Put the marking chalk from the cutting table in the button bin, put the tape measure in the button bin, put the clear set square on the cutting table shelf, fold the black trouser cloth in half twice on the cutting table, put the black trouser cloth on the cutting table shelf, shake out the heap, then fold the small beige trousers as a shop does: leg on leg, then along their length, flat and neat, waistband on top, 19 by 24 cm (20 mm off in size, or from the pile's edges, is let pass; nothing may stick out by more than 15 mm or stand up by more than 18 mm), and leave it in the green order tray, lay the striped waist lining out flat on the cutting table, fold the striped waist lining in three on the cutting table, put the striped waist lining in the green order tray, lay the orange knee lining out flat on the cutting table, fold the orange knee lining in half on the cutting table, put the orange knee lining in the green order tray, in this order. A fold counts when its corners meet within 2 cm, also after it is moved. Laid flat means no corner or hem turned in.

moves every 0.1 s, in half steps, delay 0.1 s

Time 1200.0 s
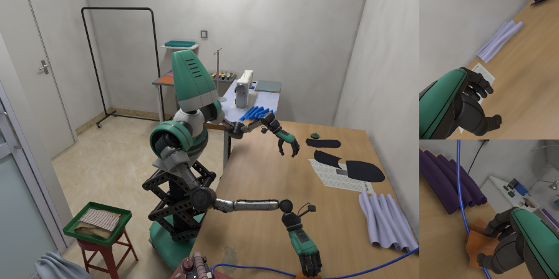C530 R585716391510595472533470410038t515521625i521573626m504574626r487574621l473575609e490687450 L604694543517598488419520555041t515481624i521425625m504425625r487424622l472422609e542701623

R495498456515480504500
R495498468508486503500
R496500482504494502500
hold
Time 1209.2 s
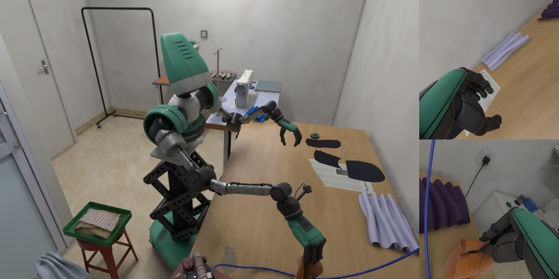C530 R577681378513597481552477417000t514538625i524548625m503550627r487547622l473549609e487663450 L603676542514597482416521550041t515481624i521425625m504425625r487424622l472422609e537684620

R465414492489486493500 L497498486481490508500
R467418495489486491500 L496496484481490510500
R477434514489484493500 L496496484481490510500
R490452535491482493500 L497498486481490508500
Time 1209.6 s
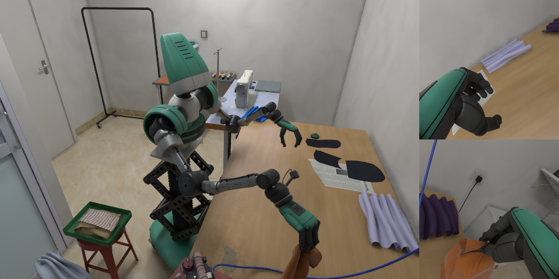C530 R570661376522594474559466427000t515538625i524548625m503550627r487547622l473549609e481664446 L602676537508594467411522540041t515481624i521425625m504425625r487424622l472422609e534687617

R502472560495480494500 L499498486481490508500
R512484577497480494500 L499496486481490508500
R517492587498478496500 L497498486481490508500
R517492587498478496500e487524507 L495498486481490508500
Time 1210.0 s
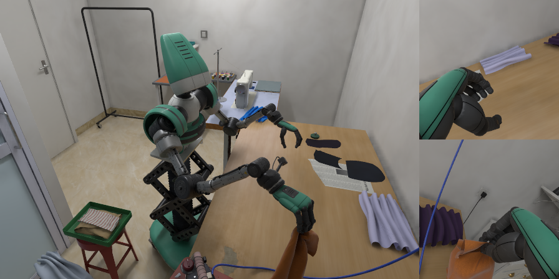C530 R570654388530591473567459437000t515538625i524548625m503550627r487547622l473549609e477668447 L602675534505589454407521530041t515481624i521425625m504425625r487424622l472422609e532690614

R517492587497478494500 L497496486481492510500
R517492587497478494500 L497498486481492510500
R517492587498478496500 L496498484481490508500
R517494587496478496500 L497498486481490508500
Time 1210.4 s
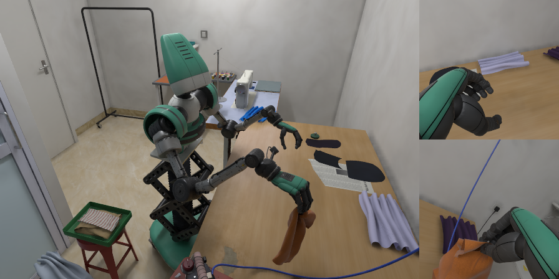C530 R574652406538589476574455450000t515538625i524548625m503550627r487547622l473549609e475673449 L601674530502582443404518521041t515481624i521425625m504425625r487424622l472422609e529693611

R515496587498476496500 L497498486481490508500
R515498587500476496500 L497500486481490508500
R515498585500476498500 L497498486483490508500
R513502585500474498500 L495498486483492508500
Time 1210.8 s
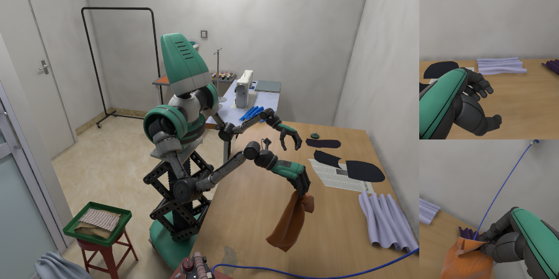C530 R578651425544588481580452464000t515538625i525548625m503550627r487547622l473549609e475677452 L600674527502573432402514511041t515481624i521425625m504425625r487424622l472422609e524696608

R513502585500474498500 L497498486483492508500e490504499
R513502587500474498500 L497498486483492508500e495502511
R515500587500474500500 L497498488483492508500e493504507
R515502587502476500500 L495500486483492508500e490504505
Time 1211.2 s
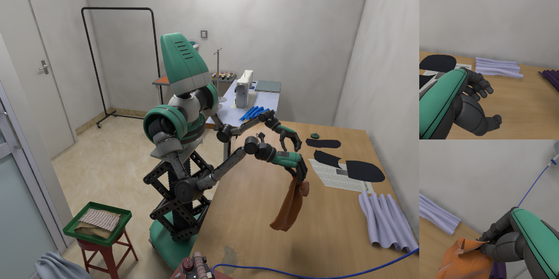C530 R582652444548587488585451480000t515538625i525548625m503550627r487547622l473549609e476679455 L599673523503564423400509504041t515481624i521425625m504425625r487424622l472422609e522697607

R515500587502476498500 L495498486483490508500e493502507
R513500581500476498500 L497498486483490508500e492504501
R511502567500480498500 L497500488487494507500e489506491
R509500549500484498500 L497500492490496505500
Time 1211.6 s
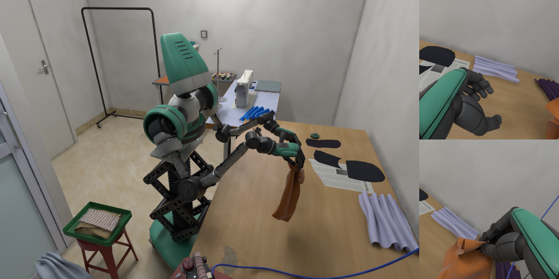C530 R585652463549587497587450495000t515538625i525548625m503550627r487547622l473549609e479680458 L598673520505554416400503496041t515481624i521425625m504425625r487424622l472422609e520698608

R505500526
hold
R498498500
hold
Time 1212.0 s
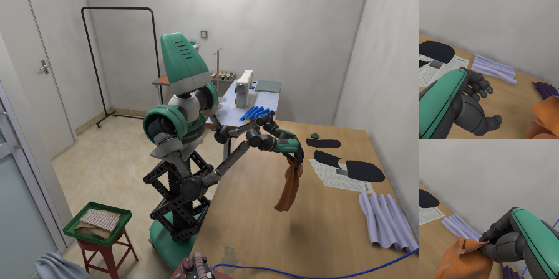C530 R586653469550586501586450501000t515538625i525548625m503550627r487547622l473549609e480681460 L598673519505550414400500494041t515481624i521425625m504425625r487424622l472422609e518699606

hold
hold
R500500500
hold
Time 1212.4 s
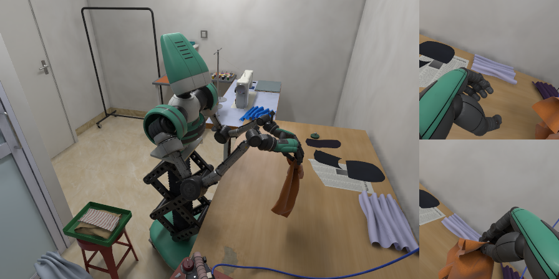C530 R586652469550586501586450501000t515538625i525548625m503550627r487547622l473549609e480681460 L598673519505550414400500495041t515481624i521425625m504425625r487424622l472422609e518699606

hold
hold
hold
hold
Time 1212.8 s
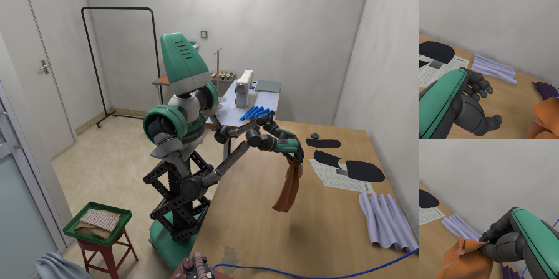C530 R586653469550586501586450501000t515538625i525548625m503550627r487547622l473549609e480681460 L598673519505550414400500495041t515481624i521425625m504425625r487424622l472422609e518699606

hold
hold
hold
hold
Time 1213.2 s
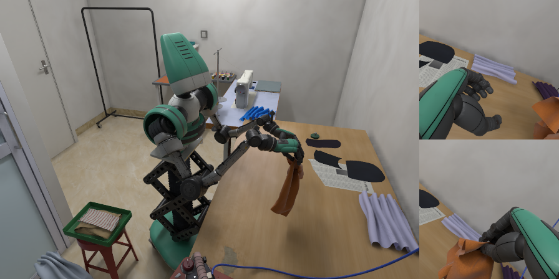C530 R586653469550586501586450501000t515538625i525548625m503550627r487547622l473549609e480681460 L598673519505550414400500495041t515481624i521425625m504425625r487424622l472422609e518699606

hold
hold
hold
hold
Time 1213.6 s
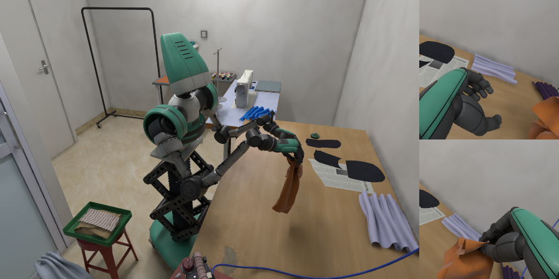C530 R586653469550586501586450501000t515538625i525548625m503550627r487547622l473549609e480681460 L598673519505550414400500495041t515481624i521425625m504425625r487424622l472422609e518699606

hold
hold
hold
hold
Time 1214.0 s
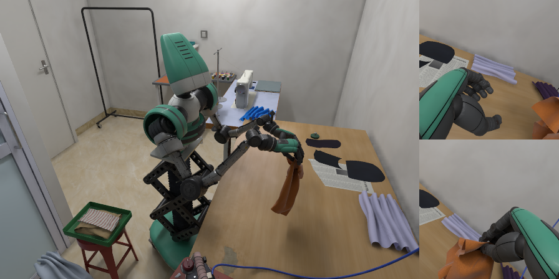C530 R586653469550586501586450501000t515538625i525548625m503550627r487547622l473549609e480681460 L598673519505550414400500495041t515481624i521425625m504425625r487424622l472422609e518699606

hold
hold
hold
hold
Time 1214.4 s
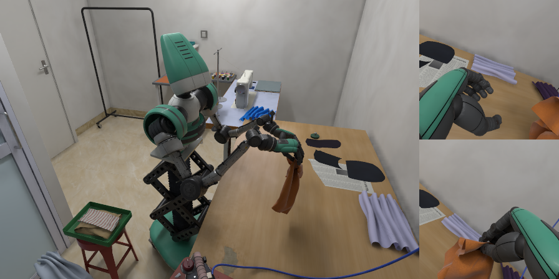C530 R586653469550586501586450501000t515538625i525548625m503550627r487547622l473549609e480681460 L598673519505550414400500495041t515481624i521425625m504425625r487424622l472422609e518699606

hold
hold
hold
hold
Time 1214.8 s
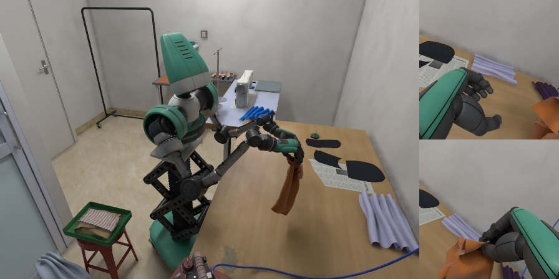C530 R586653469550586501586450501000t515538625i525548625m503550627r487547622l473549609e480681460 L598673519505550414400500495041t515481624i521425625m504425625r487424622l472422609e518699606

hold
hold
hold
hold
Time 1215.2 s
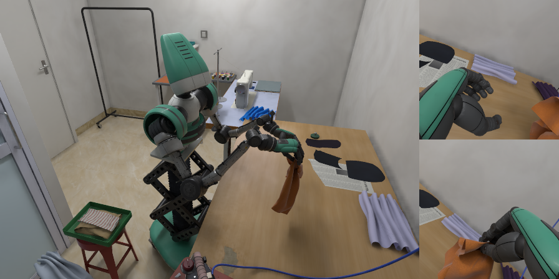C530 R586653469550586501586450501000t515538625i525548625m503550627r487547622l473549609e480681460 L598673519505550414400500495041t515481624i521425625m504425625r487424622l472422609e518699606

hold
hold
hold
hold
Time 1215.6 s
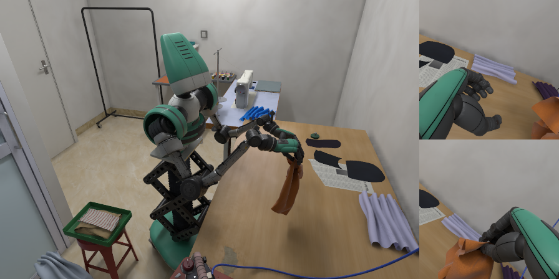C530 R586653469550586501586450501000t515538625i525548625m503550627r487547622l473549609e480681460 L598673519505550414400500495041t515481624i521425625m504425625r487424622l472422609e518699606

hold
hold
hold
hold
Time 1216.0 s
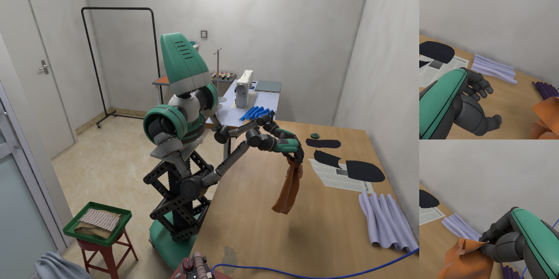C530 R586653469550586501586450501000t515538625i525548625m503550627r487547622l473549609e480681460 L598673519505550414400500495041t515481624i521425625m504425625r487424622l472422609e518699606

hold
hold
hold
hold
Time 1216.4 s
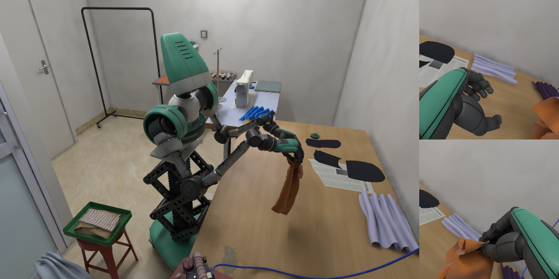C530 R586653469550586501586450501000t515538625i525548625m503550627r487547622l473549609e480681460 L598673519505550414400500495041t515481624i521425625m504425625r487424622l472422609e518699606

hold
hold
hold
R500498502500494500500 L500500498498502500500t500502500i500499500m500498500r500498500l500498500
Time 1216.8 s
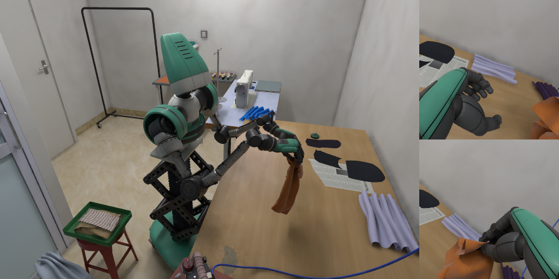C530 R586653469550586501586450501000t515538625i525548625m503550627r487547622l473549609e480681460 L598673519505550414400500495041t515481624i521425625m504425625r487424622l472422609e518699606

R502498504500488500500 L500502496494504501500t500503500i500498500r500497500l500497500
R505498506500482500500 L500504496492508501500m500498500l500498500
R507500509500476500500 L502506496492510501500
R509498509500474500500 L502506496490510501500
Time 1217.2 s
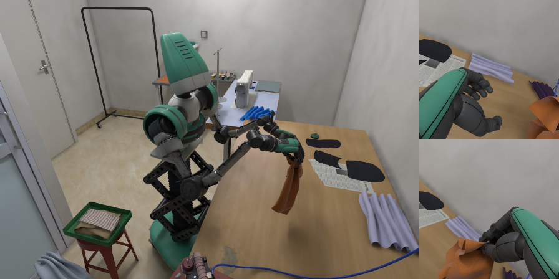C530 R587652470550587505586450508000t515538625i525548625m503550627r487547622l473549609e480680459 L598673518502547412400500498045t515483624i521423625m504423626r487422621l472420609e518699607

R509498509500474500500 L502504496488510501500
R507498509500474500500 L502506496490512503500
R507500509500474500500 L501506494490512503500
R507498509500474500500 L501504494490512501500
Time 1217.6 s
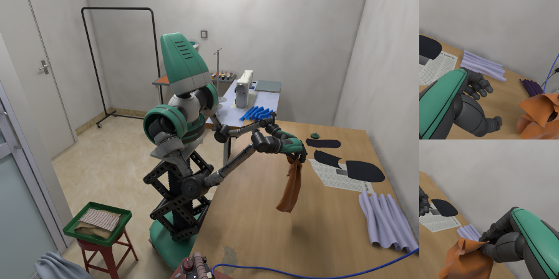C530 R589652473548587514583450524000t515538625i525548625m503550627r487547622l473549609e482677458 L598674517494541409400498506046t515484624i521423625m504422626r487422621l472420609e518699609

R507498511500474500500 L502504496490510501500
R507498511500474500500 L502504496490510501500
R507500511502474500500 L499506494488510501500
R509500509502476500500 L501506494488512501500
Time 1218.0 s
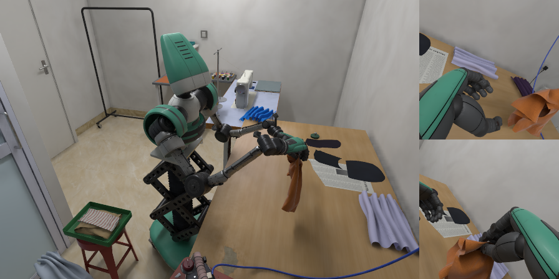C530 R590652475544587523577450540000t515538625i525548625m503550627r487547622l473549609e486674458 L598675516486534407401498514046t515484624i521423625m504422626r487422621l472420609e519698610

R509500509500476500500 L501506494490512501500
R509498511500474500500 L502504496490510501500
R507498511500474500500 L502504496490510503500
R507498509500474500500 L501504494490510503500
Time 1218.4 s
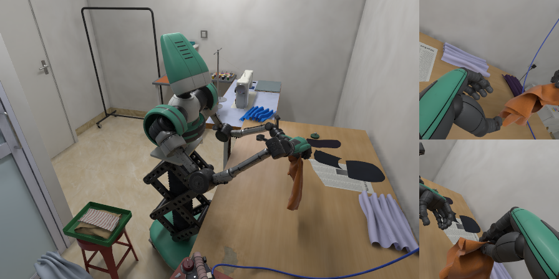C530 R592652477539586532568450553000t515538625i525548625m503550627r487547622l473549609e491670459 L598676514478526406403499523046t515484624i521423625m504422626r487422621l472420609e520698610

R509500509500474500500 L501506494490512501500
R509500511500474500500 L499506494490512501500
R509498511498476500500 L501504494490510501500
R507498507498480500500 L501504494490508501500
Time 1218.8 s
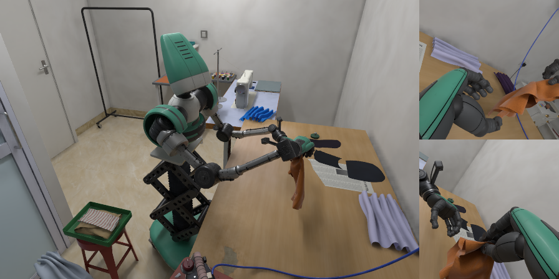C530 R593652480532586539556450565000t514538625i525548625m503550627r487547622l473549609e497664461 L598677513469519407405499531046t515484624i521423625m504422626r487422621l472420609e522697609

R505498506500486500500 L500502496494506501500
R502500504
R500500502500498500500
hold
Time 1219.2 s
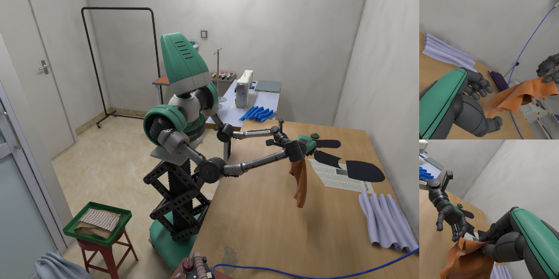C530 R595652481528587542549450571000t514539625i525548625m503550627r487547622l473549609e500659462 L598677512465515407406500535046t515484624i521423625m504422626r487422621l472420609e522697607

hold
hold
hold
hold
